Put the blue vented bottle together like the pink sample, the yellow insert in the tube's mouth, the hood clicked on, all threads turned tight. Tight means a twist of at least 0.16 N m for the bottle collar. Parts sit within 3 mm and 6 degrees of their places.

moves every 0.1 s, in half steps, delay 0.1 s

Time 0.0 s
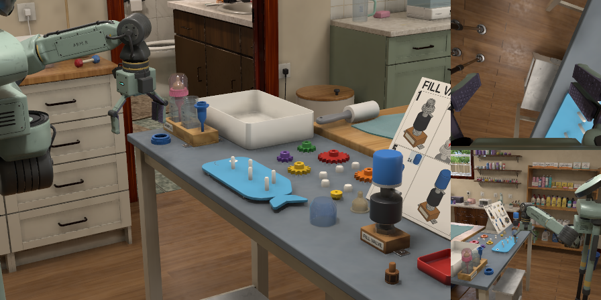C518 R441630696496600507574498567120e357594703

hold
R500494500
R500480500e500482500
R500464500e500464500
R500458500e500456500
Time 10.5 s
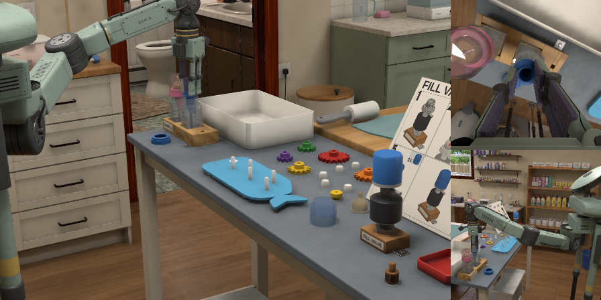C518 R471626777500600500577500436024e391593745

R500506500
hold
hold
R502502502
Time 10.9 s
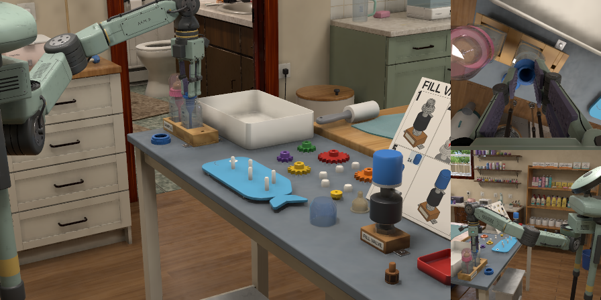C518 R471627777500600500577500436024e391593745

R504498501
R502500502
hold
R500504500
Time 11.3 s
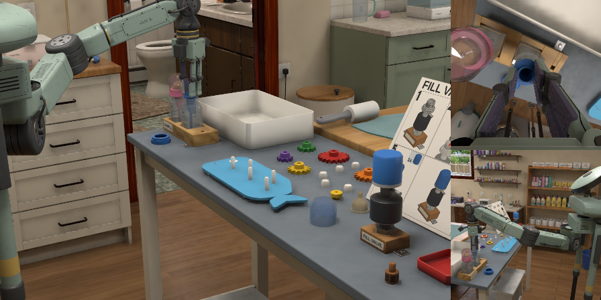C518 R471627778500600500577500436024e392593745

hold
R500504500
hold
hold
R500502500500500500520
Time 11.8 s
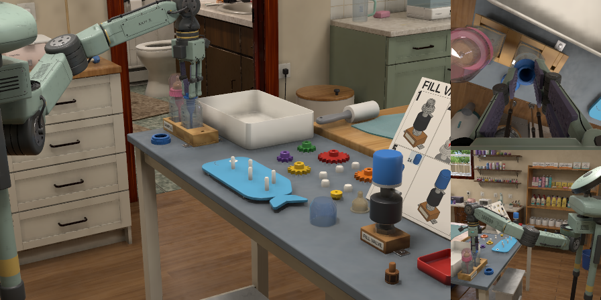C518 R471627777500600500577500436024e391593745

hold
hold
hold
hold
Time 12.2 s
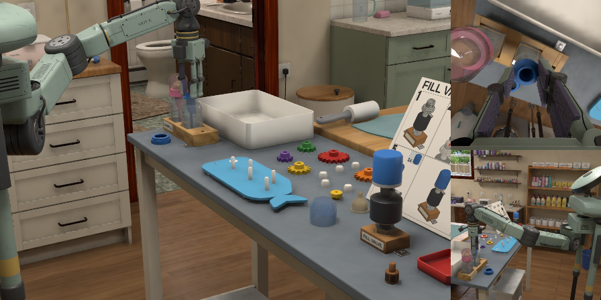C518 R471627777500600500577500436043e391594745

hold
R500490500
R502470500
R509464486503502495500
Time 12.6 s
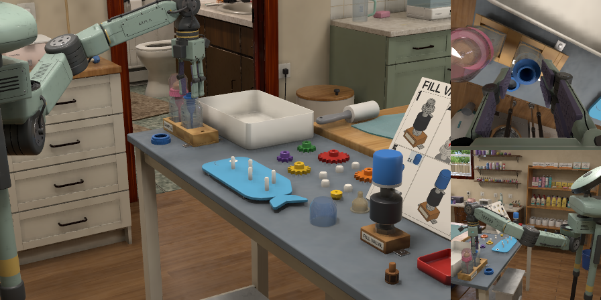C518 R471626778500600500577500436044e391593745

R520474466510506490500e483482497
R530488445517510484500e470486502
R541496429523514481500e466494503
R547502419524516479500e470500504
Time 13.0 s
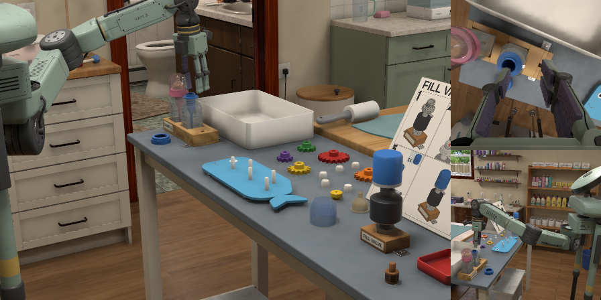C518 R477621767510599511572500431044e387590745

R550506415524518477500e476500503
R547504417522518477500e486502503
R549504415522518475500e492502502
R549506415521516473500e496502501
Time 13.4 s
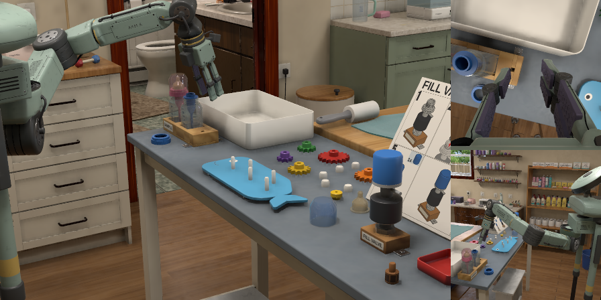C518 R488622750528592526563502423044e384590745

R549508417521516473500e502504502
R549508417519518474500e509506502
R549510417517518472500e513508502
R549512415517518470500e516510501
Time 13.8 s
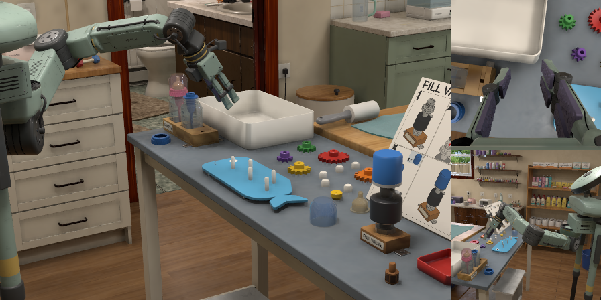C518 R498624732549580534554503416044e386590745

R549512415515518471500
R548512413515520473500
R550514411514520477500
R553516406509520482500
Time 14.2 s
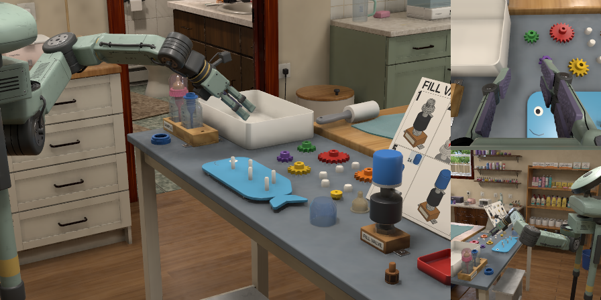C518 R508627714568565534543503410044e393593745

R554520404506520487500e565510487
R551522406502520491500e566508483
R551522404499520496500
R553522406498520498500
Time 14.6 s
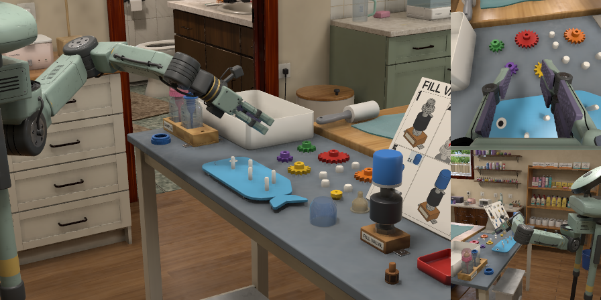C518 R518630696576560527531503405044e404595742

R551524406500520498500
R551526406499518496500
R549528407498518498500
R551530406498518498500
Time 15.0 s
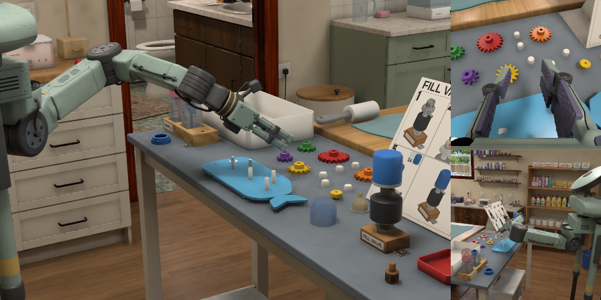C518 R530636674579559515517502401044e423599734

R549530409498516498500e566514454
R549530407498516500500e564516453
R546528413498516500500e560520452
R540524425498514500500
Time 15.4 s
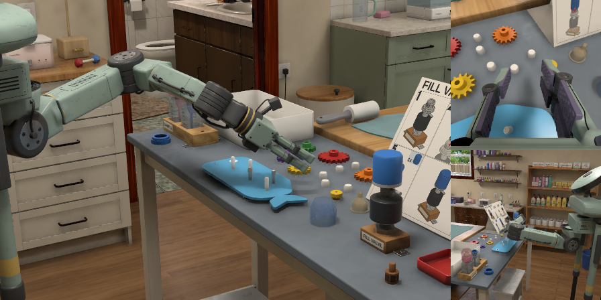C518 R539642657580559506507501400044e434602727

R530518445500510498500
R518510466500506498500
hold
hold
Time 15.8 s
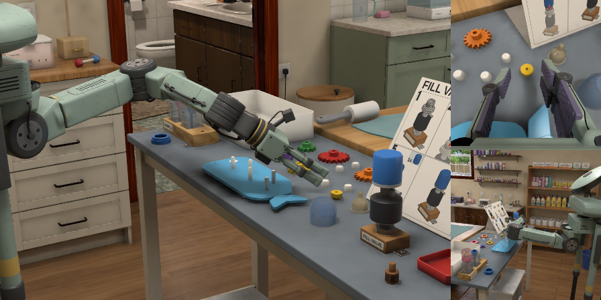C518 R545645646581559501500500400044e442606719

hold
hold
R515512501
R529524500
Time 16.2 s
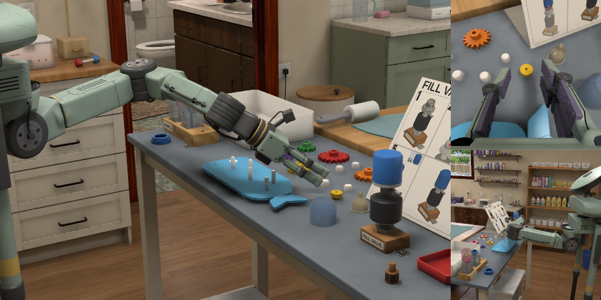C518 R546646647581559501501500400044e443606719

R538536499
R540538498
R531536500
R518530500
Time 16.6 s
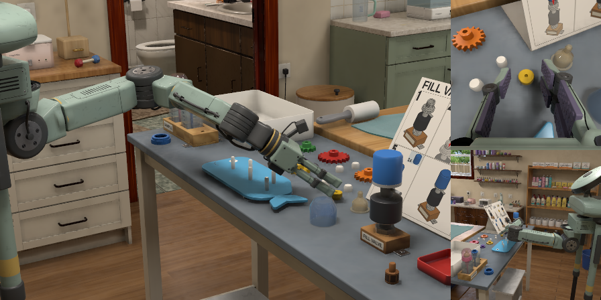C518 R553654647581559501501500400044e446611716

R508516500
R502506500
hold
R500502500500500500479
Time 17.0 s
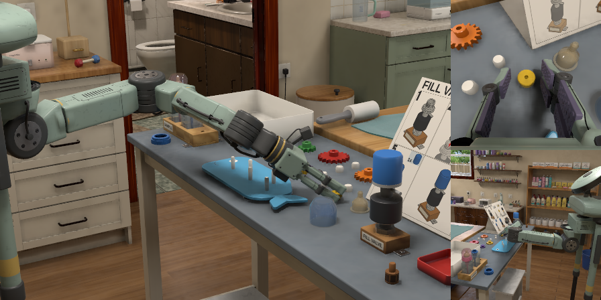C518 R555656647581559501501500400044e447613715

hold
hold
hold
hold
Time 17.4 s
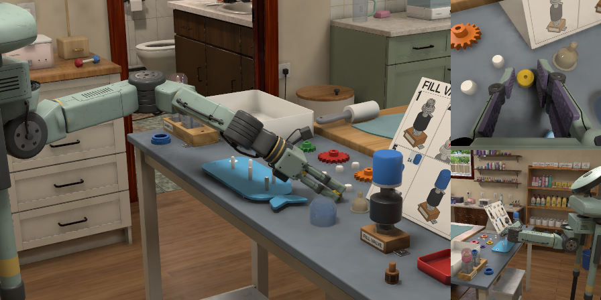C518 R555656646581558500500500400026e447613715

hold
hold
R500500502500500502495
hold
R500502500500500500500
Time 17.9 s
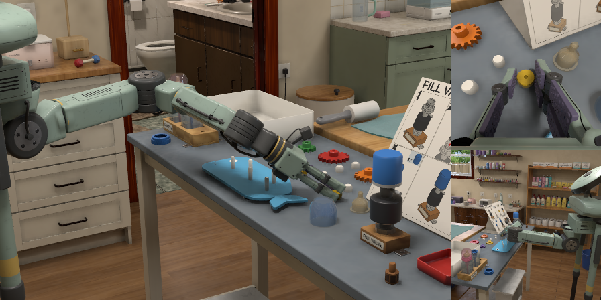C518 R555656647581559500501500400026e447613715

hold
hold
hold
R500478500
R496456503
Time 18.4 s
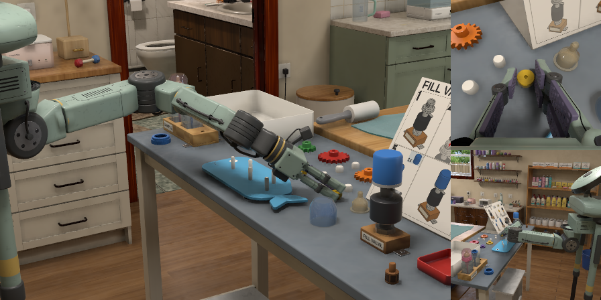C518 R555656647581559501501500400026e447613715

R480444524500498500500
R464446546500494500500e461460538
R448452569500492500500
R438458579500492500500
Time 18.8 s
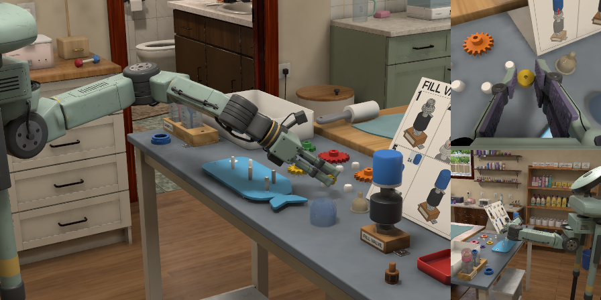C518 R551646651581559502502500400026e443607719

R433466586500492500500
R433468586500490500500
R433468586500490500500
R430468589500488500500e412474548
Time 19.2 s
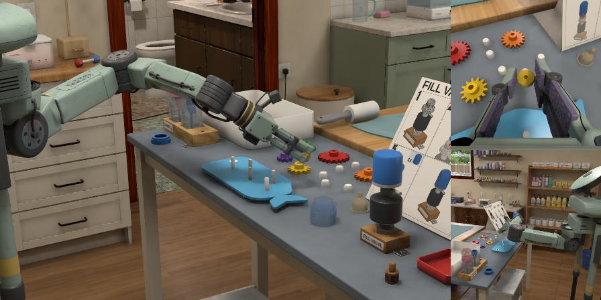C518 R535637670581558507509500400026e423601735

R430470589500486500500
R433472586500486502500
R432472591500486502500
R430472591500486502500
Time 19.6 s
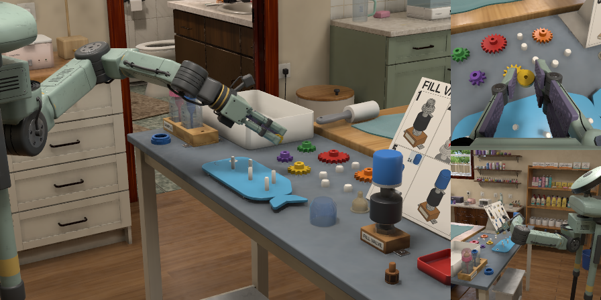C518 R521631689580558515518500402026e404597743

R430476589500486500500
R432478589500484500500
R432480589500484500500e402492511
R430480591500482502500
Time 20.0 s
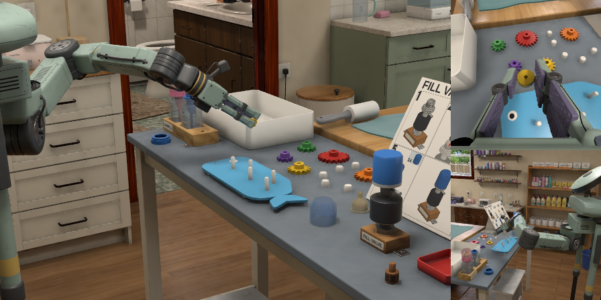C518 R508627705578558522527500404026e388597747

R430480591500482500500
R430482591500482500500
R430484591500482500500
R428484592500482502500
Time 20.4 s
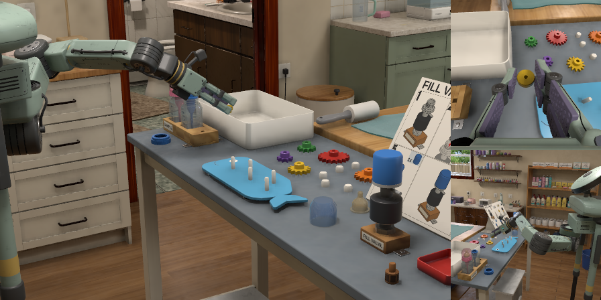C518 R493623724575558531538500408026e368597747

R430486589500482500500e417506484
R428488592500480500500
R430490589500480500500
R430492589500480500500
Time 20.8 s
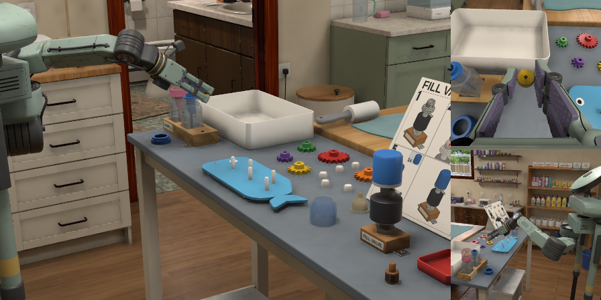C518 R478620743570558540550500413026e350599744

R431492587500482500500
R435492584500482502500e447506478
R449494563500486502500e460500481
R464496546502490500500e475502487
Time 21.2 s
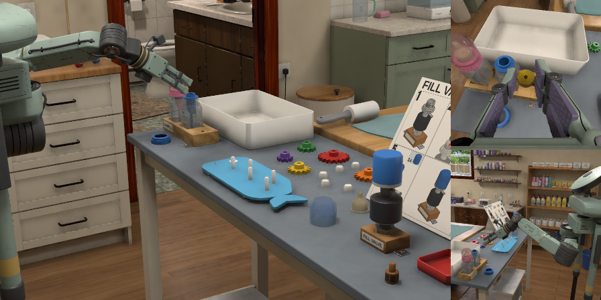C518 R464618761565559549561499421026e337602740

R480498524502494500500e486502493
Re500498498
hold
hold
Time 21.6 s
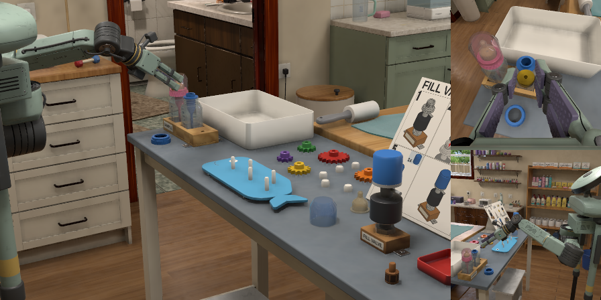C518 R459617767562558553565500424026e333602738

hold
hold
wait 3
R517504513
R536510528
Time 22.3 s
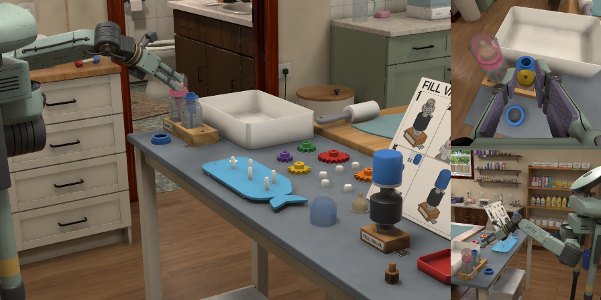C518 R459617767562558553565500424026e333602738

R549514539
R547516540
R532518528
R517524513
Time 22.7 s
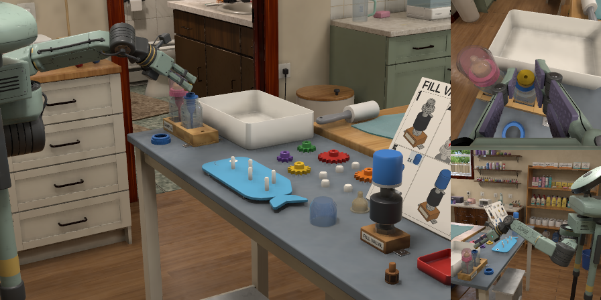C518 R469621775562559552564500424026e343604743

R505524505
R500520500e498508500
R500512500e496500499
hold
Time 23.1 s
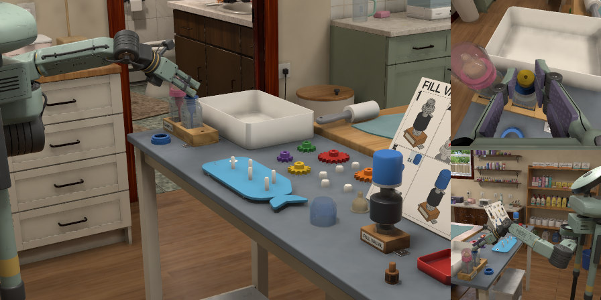C518 R470625776562558553565500424026e343606744

hold
R500502500498500500518
hold
hold
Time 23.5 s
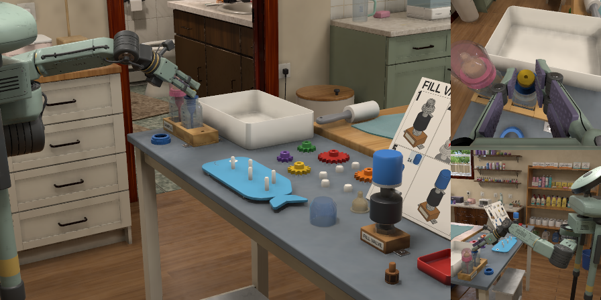C518 R470625776562558552565500424033e343606743

hold
hold
hold
R500498500
R495482495
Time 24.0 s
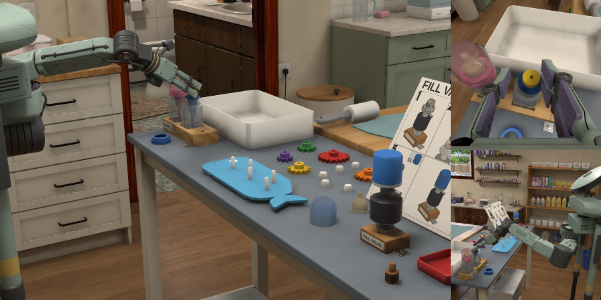C518 R470625776562559552565500424044e343606743

R493466487
R506466466502506500497
R526480444500512500500
R546496424500518500500
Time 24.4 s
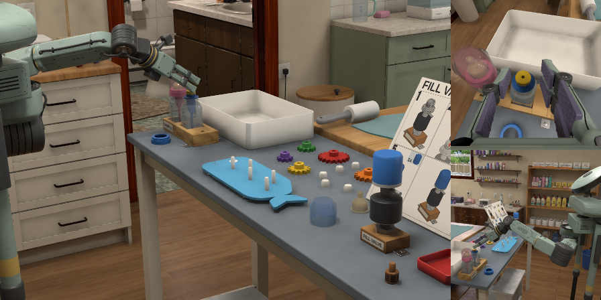C518 R469620772563558551563500423043e343603743

R558502409500522500500e541490512
R562506402500524500500e547490513
R560506403500522500500e551490512
R562508400500524500500e558494513
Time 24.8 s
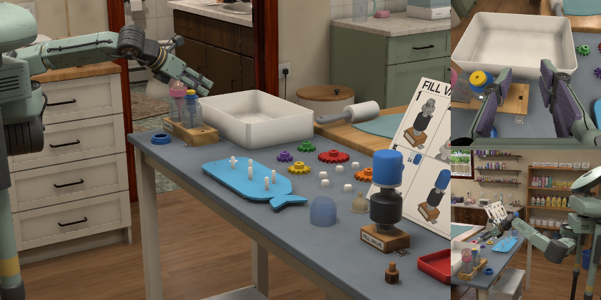C518 R480619755569558542552500414041e350601745

R560508403500524500500e560498513
R560508403500524500500e565500512
R560512401500524500500e569498509
R559512405500524498500e568498505
